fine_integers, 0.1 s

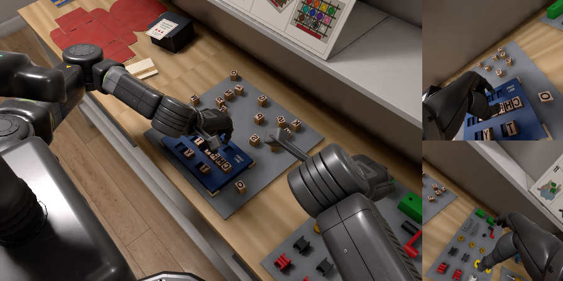R 434 -211 1032, 0 0 -100, 100 0 0, 96, tips 15 -12 123, 21 106 124, 4 106 125, -13 107 122, -28 104 102. L 427 137 851, 0 -1 -100, -99 -13 0, 14, tips 15 -27 124, 15 -67 126, 7 -43 69, -10 -41 60, -22 -40 54. Base. Camera 115 -338 1612, 32 52 -79, 77 -63 -11
43352,-21055,103212,-22213,-22207,36,9600,1496,-1205,12306,2111,10564,12424,395,10632,12533,-1254,10668,12163,-2814,10435,10223,42702,13701,85081,23572,-20671,79,1351,1501,-2683,12381,1543,-6735,12568,670,-4331,6878,-1004,-4109,5957,-2157,-3992,5413,0,0,0

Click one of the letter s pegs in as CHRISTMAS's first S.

43385,-21076,103175,-22214,-22210,45,9600,1492,-1200,12307,2113,10562,12425,393,10631,12533,-1256,10666,12164,-2815,10434,10224,47327,12978,85583,25841,-17759,77,1307,1526,-2680,12390,1516,-6655,12572,670,-4331,7078,-1006,-4075,6380,-2115,-3965,5719,2,3,0
